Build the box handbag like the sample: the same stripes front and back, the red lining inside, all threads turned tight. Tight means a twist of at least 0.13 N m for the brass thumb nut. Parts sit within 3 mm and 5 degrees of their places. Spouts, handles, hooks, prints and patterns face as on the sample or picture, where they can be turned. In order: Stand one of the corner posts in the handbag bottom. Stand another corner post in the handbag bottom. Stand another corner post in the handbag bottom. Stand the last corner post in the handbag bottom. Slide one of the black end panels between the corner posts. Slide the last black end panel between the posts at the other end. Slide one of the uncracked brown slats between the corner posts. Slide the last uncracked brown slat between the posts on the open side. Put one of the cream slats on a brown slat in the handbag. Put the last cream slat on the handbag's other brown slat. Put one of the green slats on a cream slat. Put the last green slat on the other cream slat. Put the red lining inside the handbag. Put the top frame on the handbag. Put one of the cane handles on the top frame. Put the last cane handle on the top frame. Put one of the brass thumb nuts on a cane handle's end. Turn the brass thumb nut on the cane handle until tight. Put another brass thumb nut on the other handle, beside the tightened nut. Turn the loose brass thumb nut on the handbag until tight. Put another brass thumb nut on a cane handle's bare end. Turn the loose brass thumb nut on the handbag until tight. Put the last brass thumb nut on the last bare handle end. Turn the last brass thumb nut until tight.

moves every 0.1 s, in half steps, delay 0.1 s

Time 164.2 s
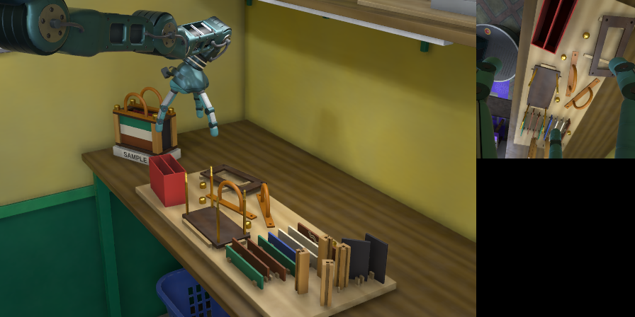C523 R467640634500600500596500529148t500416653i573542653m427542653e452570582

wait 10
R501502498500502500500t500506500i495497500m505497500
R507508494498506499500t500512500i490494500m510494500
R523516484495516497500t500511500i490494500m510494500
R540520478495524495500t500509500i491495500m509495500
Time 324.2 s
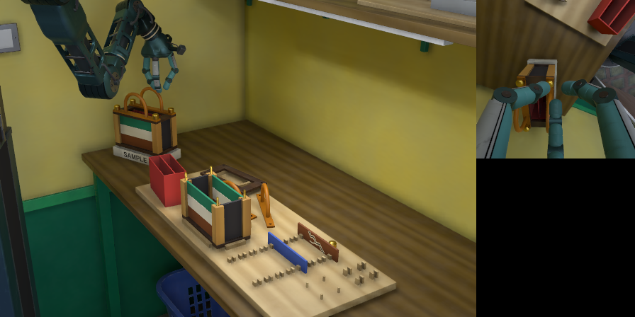C523 R439635705502600500411502455019t500482653i516509652m484509652e408613644

hold
R500500492t500501500
R503500479t500505498i495497498m505497498
R506500451502502500500t500501500i498499500m501499500
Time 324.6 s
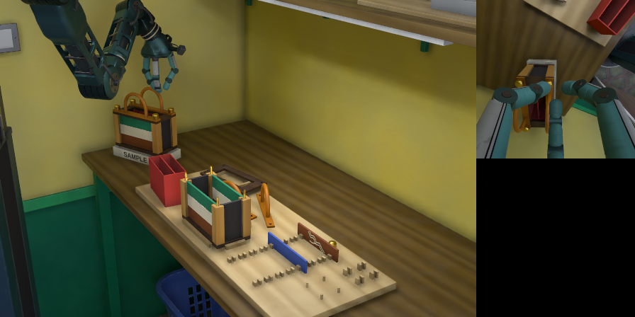C523 R439635703502600500411502455017t500484652i515509652m485509652e408614642

R510500423501502498500t500504498i495497498m504497498
R511500404501502498500t500508496i490494495m510494495
R510504399500502498500t500499501i501501501m499501501
R510516401500504498500
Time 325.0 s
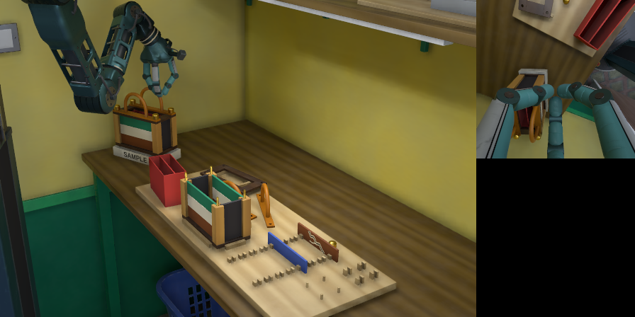C523 R442635685503600502410504456003t500489650i508505649m492505649e407622629

R512532406
R512550415500502498500
R509562419501502498500t500499500
R508568424501502498500
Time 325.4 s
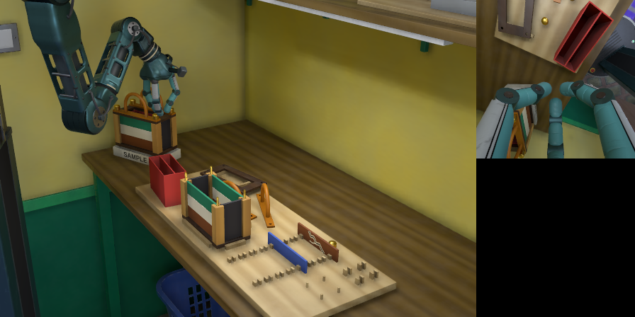C523 R444645666505600502409505458015t500484653i514508652m486508652e401628609

R509570428
R506574441500502498500
R503572456
R502552477
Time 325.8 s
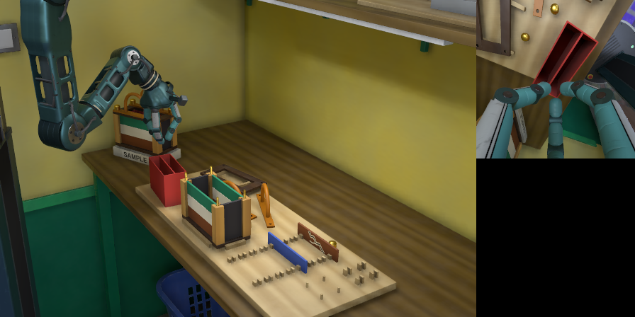C523 R445660653506600503409506459015t500484652i514508652m486508652e393629593

R502528493
R500512500
R500504500
hold
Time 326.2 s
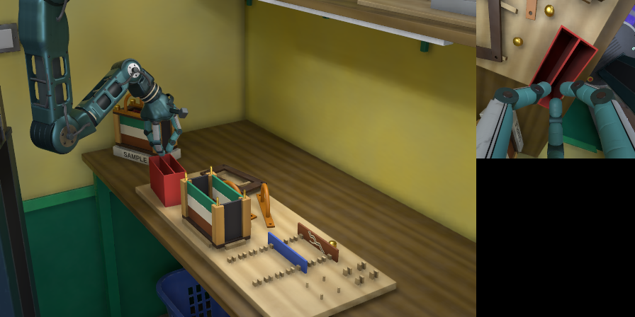C523 R446664652506600502409506459015t500484652i514508652m486508652e391629591

hold
R503506497
R507514494
R509528494
R507538494502502500500
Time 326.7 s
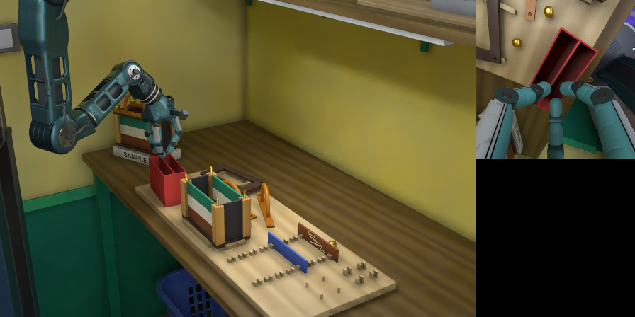C523 R446667651506600502409506459015t500484652i514508652m486508652e391629590

R503544495
R501542498t500503500i498499500m502499500
R500532500t500505500i496498500m504498500
R500520500t500505500
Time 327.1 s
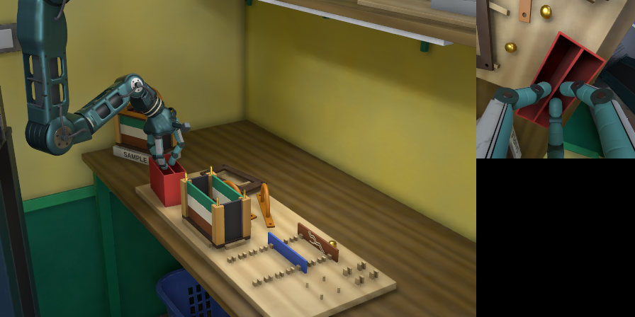C523 R447675650506600503409507460013t500485652i513508652m487508652e389629588

R498510500t500505500i496497500m504498500
R498504499t500499500i499500500m504498500
Rt500499500m504498500
R500504498498500500500m505497500
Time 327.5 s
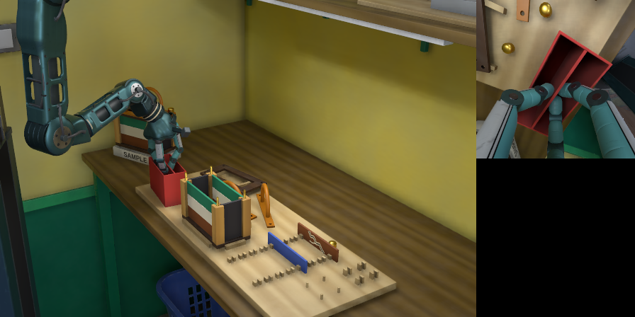C523 R447677650506600504409507460007t500487653i510506653m490506653e389629588

R500502500m505497500
Rt500503499i498499499m503498498
Rt500507497i492496496m507496495
Rt500511495i488493493m511493492
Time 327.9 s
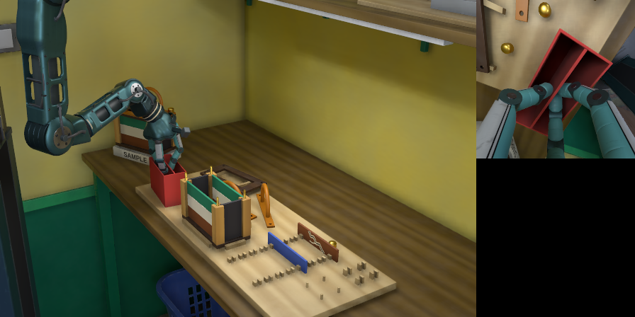C523 R447677650506600503409507460003t500488653i508505651m493504652e389629588

R500500500t500512494i488493492m513492491
R500488500t500512494i489494493
R500468498502502500500
R503434495505514497500i490494494
R506406490511530493500
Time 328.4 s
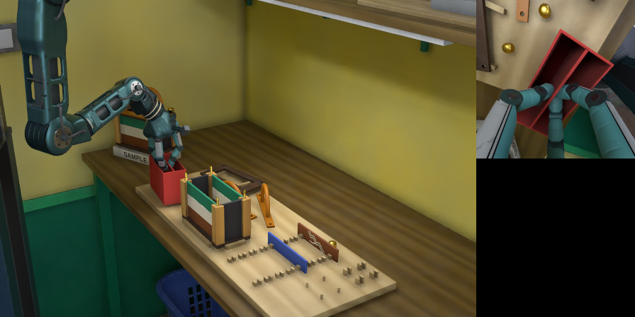C523 R447673650507600504408507462002t500488652i507504651m493504652e389629588

R508396484524552488500
R509398479534568481500
R510404475546572476500
R510414475553570474500
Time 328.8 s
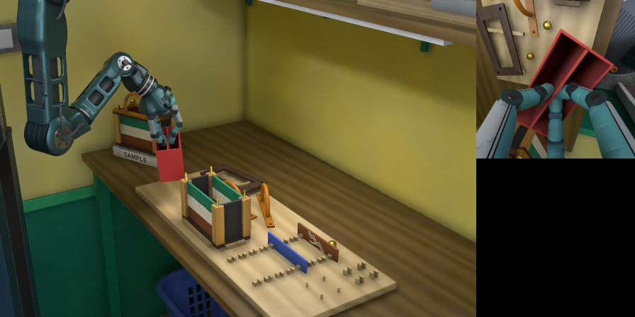C523 R449651647522596518402521504002t500488652i507504651m493504652e388628585

R510430475562566474500m512492492
R509448479566560475500m512492493
R511470479567556479500m511492493
R511488479570554485500m511492492
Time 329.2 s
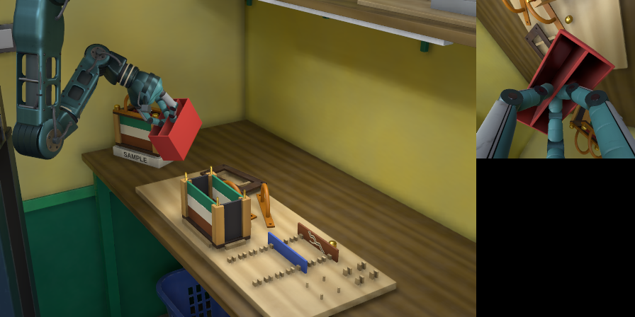C523 R452637642552575541422523558002t500488652i507504651m493504652e385625572

R513498478572554492500m511492492
R515500478574552500500i490494494m511491492
R515502478574548506500m511491492
R515502476575546512500m511491492
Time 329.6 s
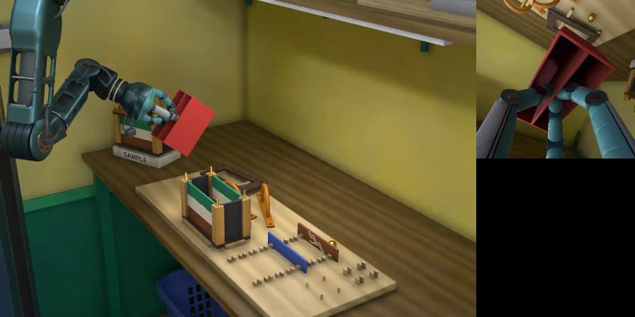C523 R456636637573548549451486586001t500488652i507504651m494504652e383622564

R517502475574542517500m511491492
R517500475575540518500i491494494m511491492
R513498478564532517500i491494494m511491492
R507498488535518510500i489493493m513493491
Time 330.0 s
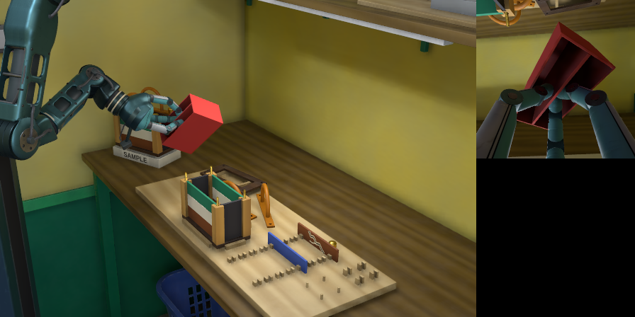C523 R459636632583531547482436575001t500489652i507504651m494504652e374620563

hold
hold
R501498506502500500500
R505498511506500499500
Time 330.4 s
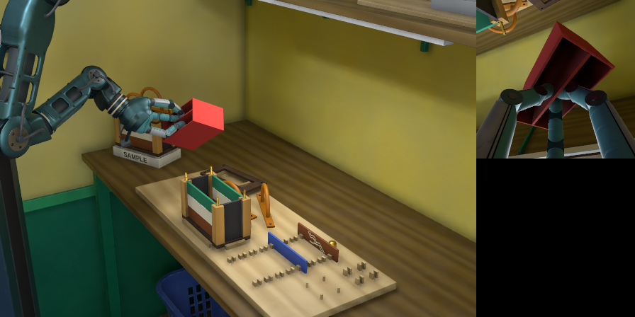C523 R460636631584529545487429569001t500488652i507504651m494504652e373620564

R513496526516504500500
R523492542529510501500
R534490555539516501500
R539490558546520503500
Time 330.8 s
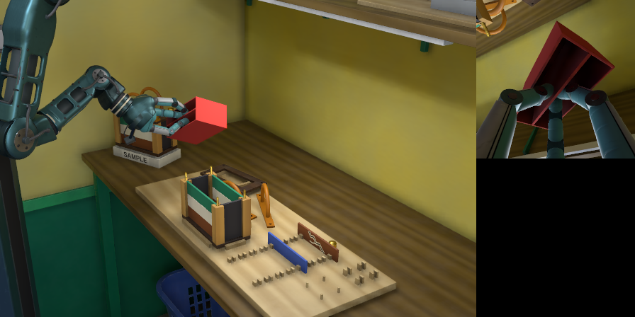C523 R464634638587522545491419558001t500488652i507504651m494504652e378624570

R543490549551524506500
R544490534549528508500
R542490518548530511500
R541490506546532511500
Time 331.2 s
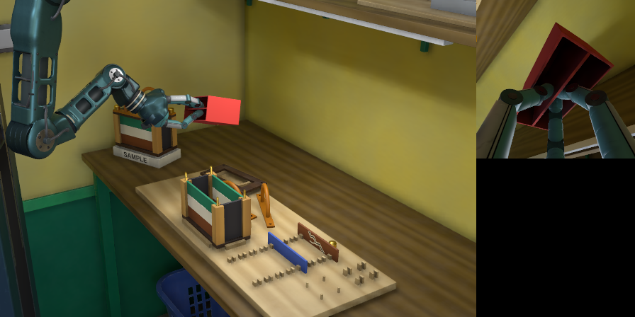C523 R473632647594512533503403526001t500488652i507504651m494504652e384627581

R542492496546534511500
R540492488545536514500
R538492480543536514500
R537492474543536514500
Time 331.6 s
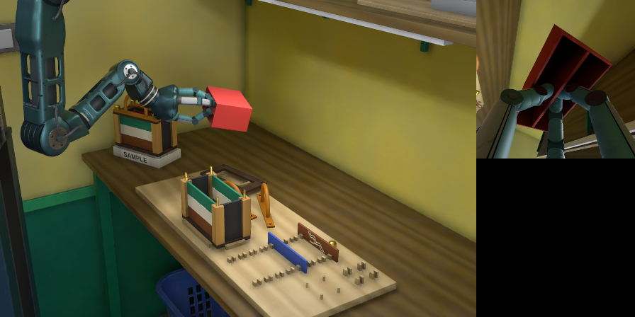C523 R482631645598513512515402490001t500488652i507504651m494504652e389629589

R535494467541538515500
R532496461539538515500
R528496456539538515500
R523496453539540515500
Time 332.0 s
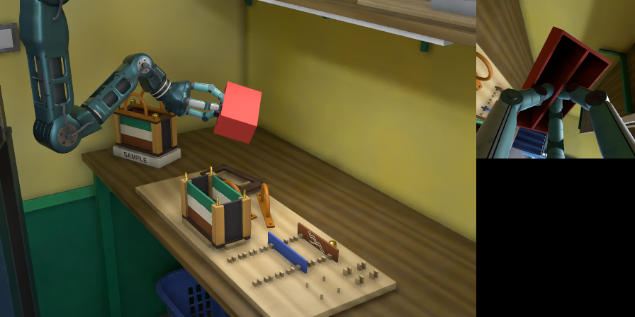C523 R490630637596524490518412456001t500488652i507504651m494504652e394629595

R519496452537542516500
R517498451536542514500
R513498452536542514500
R508500451537542516500
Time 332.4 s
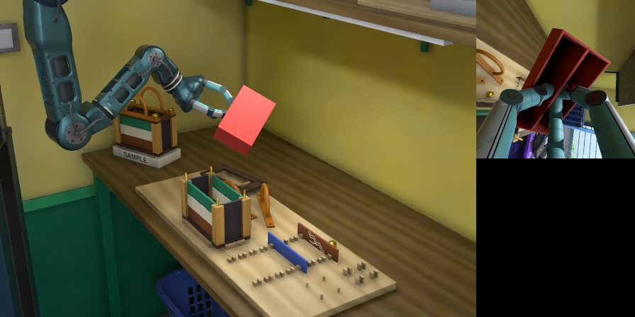C523 R494631626586541470509430429001t500488652i507504651m494504652e400629599

R504500450537542516500
R502500450535542516500
R497500453535542516500
R493502456534542514500
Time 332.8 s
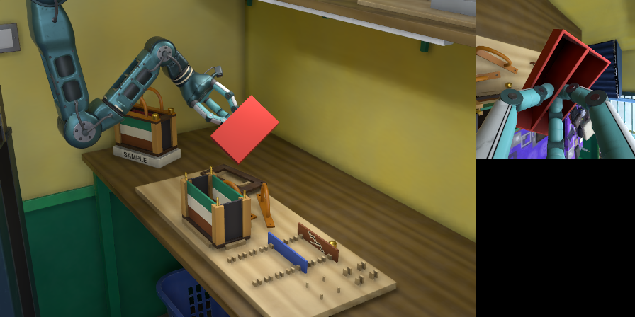C523 R494631615569560460491452413001t500488652i507504651m494504652e406628601

R490504459534542514500
R488504462537542516500
R487504464537542516500
R486506468535542516500
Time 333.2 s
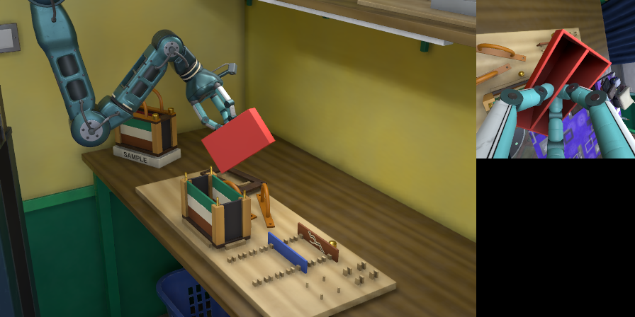C523 R491633606548578460467474409001t500488652i507504651m494504652e411627600

R483508473534542514500
R482510476537542516500
R481510480537542516500
R482512486537542516500
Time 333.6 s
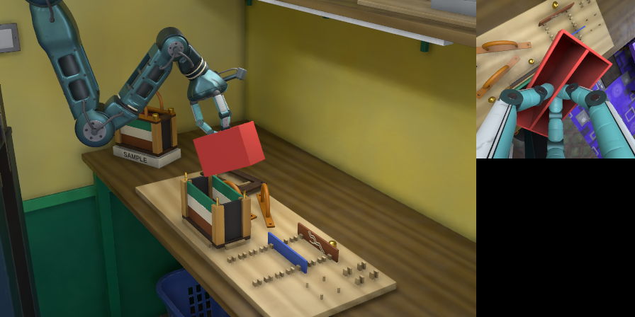C523 R487635601527592472442492419001t500488652i507504651m494504652e414627597

R483514490537540516500
R484514494536538514500
R487512497532532513500
R490512500525526510500
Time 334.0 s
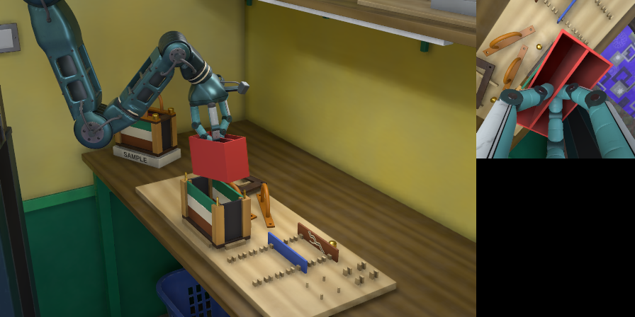C523 R483639600511599493421504439001t500488652i507504651m494503652e414627595

R494508501516516506500
R496504501509508502500
hold
hold
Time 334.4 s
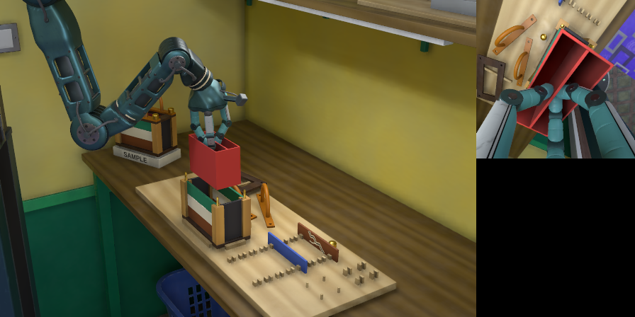C523 R482640600506600503415507448001t500488652i507504651m494503652e413627594

R500498500500500500500
hold
R500500500
R500504502500496502500
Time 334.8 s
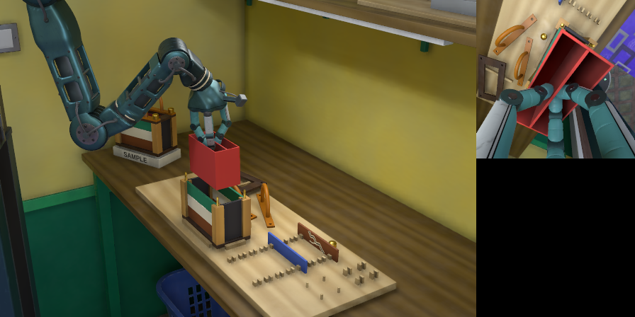C523 R482640600506600504415507448001t500488652i507504651m494503652e413627594

R499506504501494504500
R501508504
R500510502500498502500m512493493
R500510500
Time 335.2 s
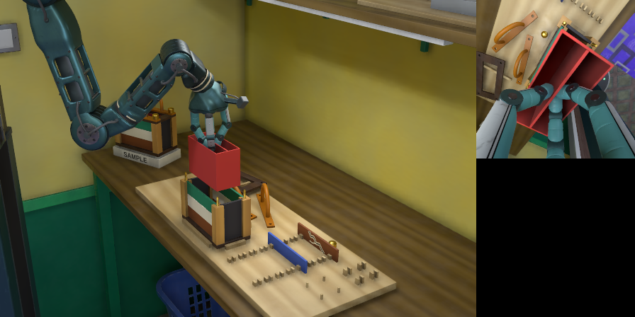C523 R482642601504600504416506446001t500488652i507504651m494503652e413627594

R500508498
R498510499
R498510500
R500510500
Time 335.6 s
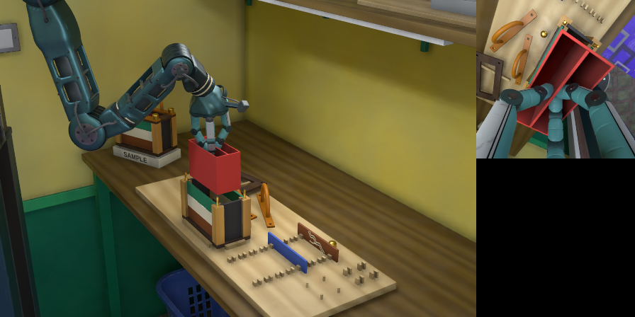C523 R481644601504600504416506446001t500488652i507504651m494504652e412627594

R500510500
R500510500
R500508500
R500508500
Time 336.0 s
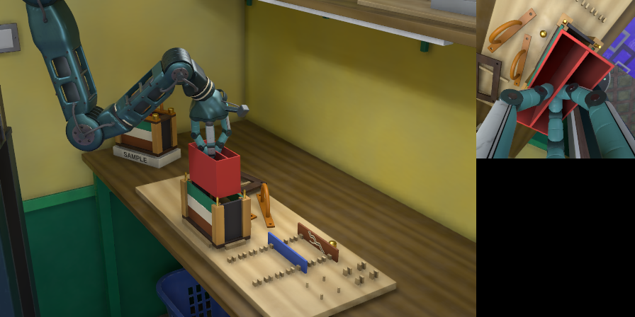C523 R482647601504600504416506446001t500488652i507504651m494504652e410628594

R500510500
R500510500
R500508500
R500508500
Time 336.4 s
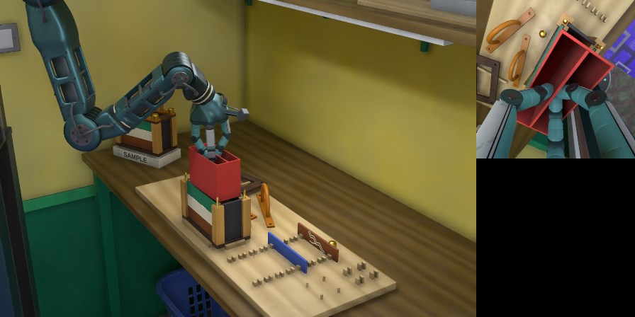C523 R482649601504600504416506446001t500488652i507504651m494504652e409628594

R498510500
hold
hold
hold
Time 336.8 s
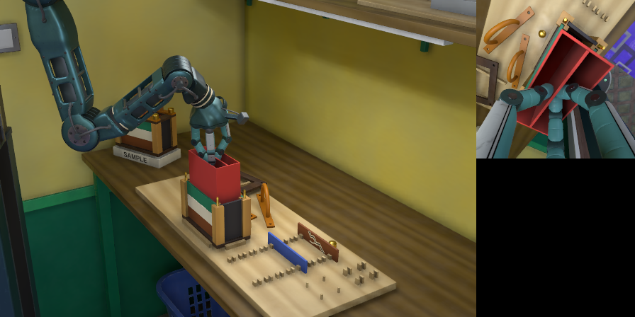C523 R481651601504600504416506446001t500488652i507504651m494504652e408628594

hold
R500504500
R500512500
R500530500
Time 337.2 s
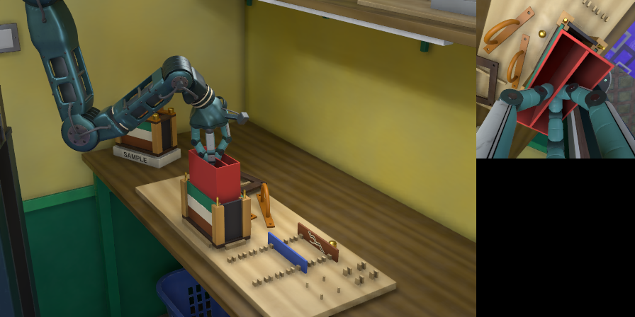C523 R482652601504600504416506446001t500488652i507504651m494504652e407628594

R500548500502500501500
R500562498
R500568498
R500564500
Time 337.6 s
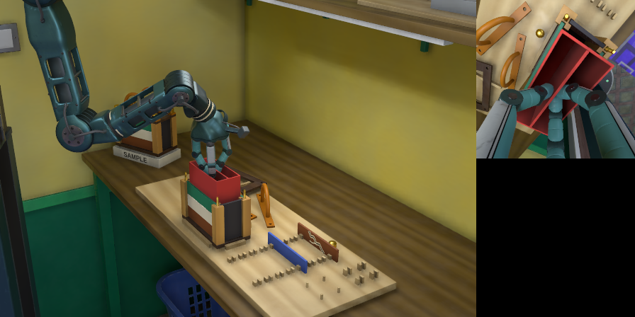C523 R482663601503600505416505446001t500488652i507504651m494504652e403629595

R498554500500500500500
R500534500
R500518500502502500500t500509496i492495495m509495494
R500508500t500503498i497498498m503498498
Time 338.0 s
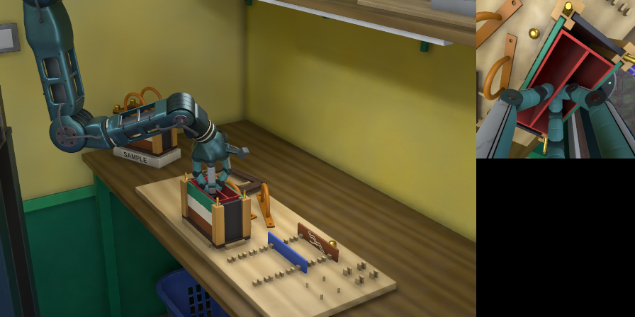C523 R482673601503600506416505446001t500488653i507504651m494504652e401629595

R500502500500500500500t500499500i501500500m499500500
R500500500t500499500i501501500m499501500
Rt500499500i502501500m498501500
Rt500498500i502501500m498501500
Rt500495499i505503500m494504500
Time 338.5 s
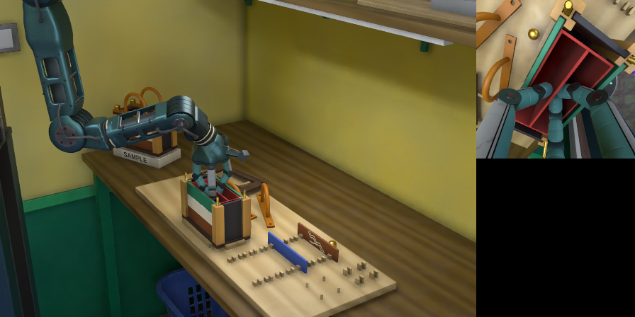C523 R482674601503600506416506446006t500485653i509505651m492505652e401629595

Ri507504501m492504500
Rt500499500i505503501m494503500
hold
Rm498501501
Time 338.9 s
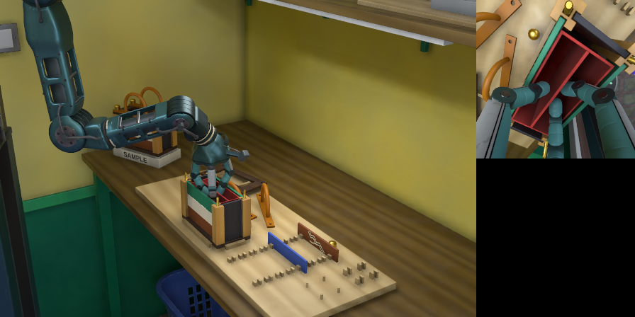C523 R482674601503600506416506446017t500483653i515509652m486508652e401629595

R498498500m498501501
R498486500
R500470502t500496500i503502501m495503501
R504446509500496500500t500491500i508505501m492505500
R508432523500492500500t500486500i512507501m489507500
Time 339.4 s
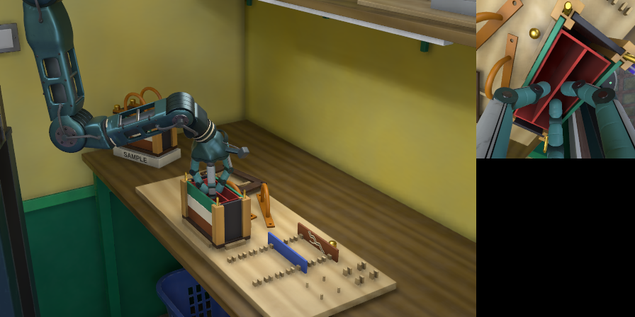C523 R482669601503600506416506446022t500481653i516509652m482510653e402629595

R516444549498484500500t500484500i515508500m486508500
R523468575496476501500t500483500i516509500m485509500
R527486592496472501500t500483500i516509500m484509500
R529496598498470500500t500482500i516509500m484509500
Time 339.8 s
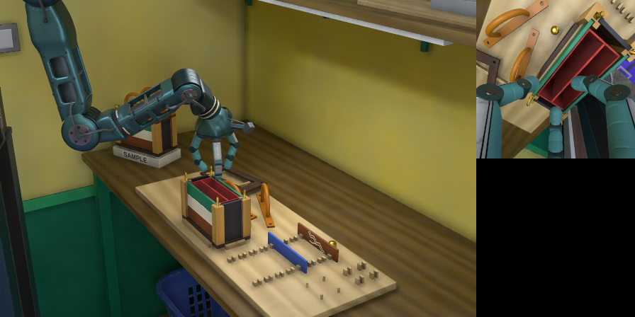C523 R485659613502600504424504435061t500460653i533519653m466519653e411628597

R529500600498468500500t500482500i516509500m484509500
R529506598498468500500t500482499i516509499m484509499
R528520594500468498500t500485499i514508499m486508499
R527536590500470498500
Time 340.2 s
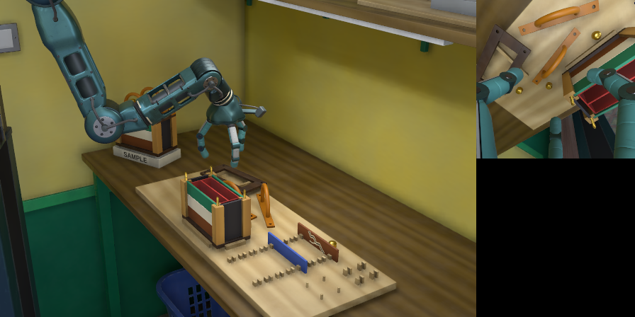C523 R491660634501600502442502419106t500438653i552530653m447531653e422624604

R525552582500474500500t500496500
R523562577500476500500
R522568573500476500500
R521572567500478500500
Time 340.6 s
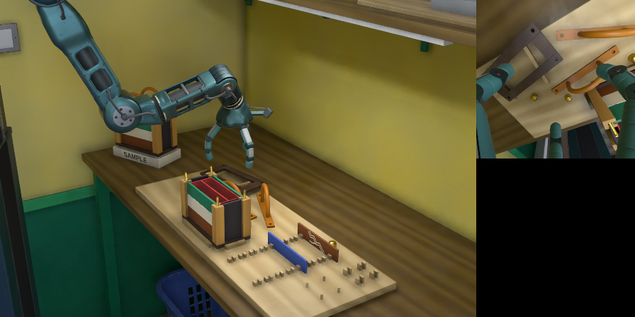C523 R497671652500600501459501409120t500431652i559534652m441534652e430620611

R517574553500482500500
R512570540500488498500
R507550521501494498500
R503528505
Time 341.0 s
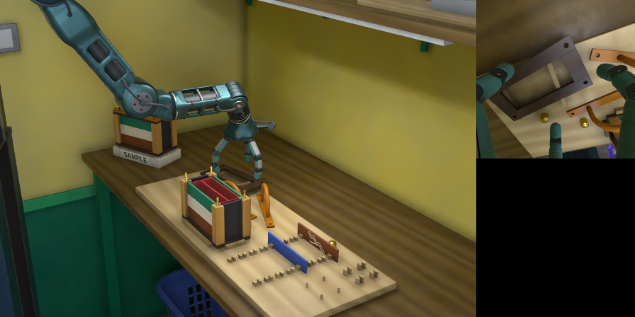C523 R500686663500600499470499405120t500431652i559534652m441534652e437615617

R501510498
R499504496500500500500
hold
hold
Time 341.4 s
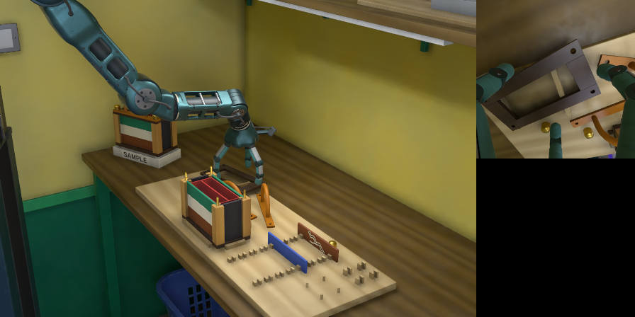C523 R500689663500600500471500404120t500431652i559534652m441534652e438614617

R502504500
R501510498
R500520498
R498530499t500507500i497498500m503498500
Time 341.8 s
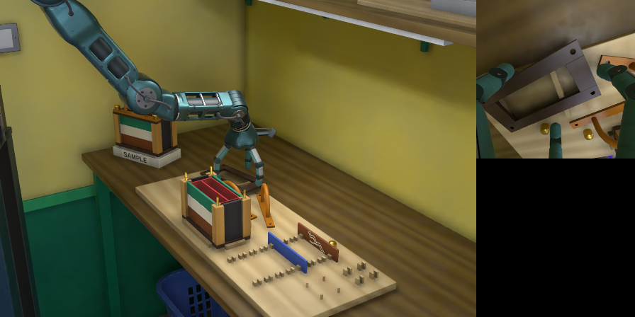C523 R500690663500600500470500404120t500431652i559534652m441534652e438614618

R500526500t500509500i495497500m505497500
R502516501t500507500m505497500
Rt500497500i495497500m505497500
Rt500499501i495497501m506496501
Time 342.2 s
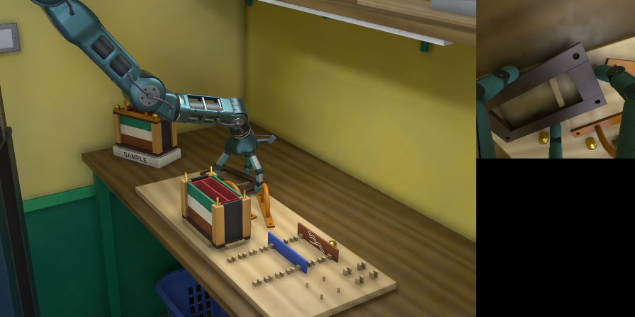C523 R500695663500600500470500404111t500438652i556532652m443533652e440612619

Rt500506501i488493501m513493501
Rt500513500i482489500m519489500
R498502500t500513500i482489500m519489500
hold
hold
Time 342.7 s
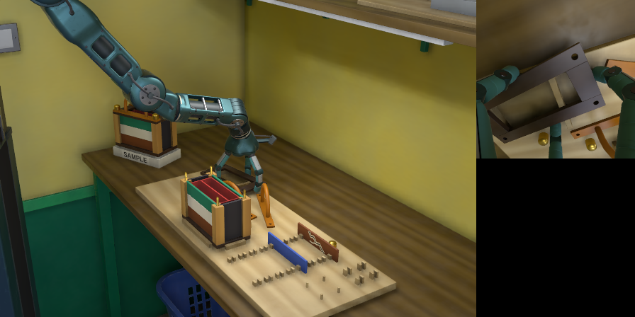C523 R500695663500600500470500404107t500438653i553530653m446531652e440612619

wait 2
R500490498
R499472494500502500500
R499444478
R494420458500504500500
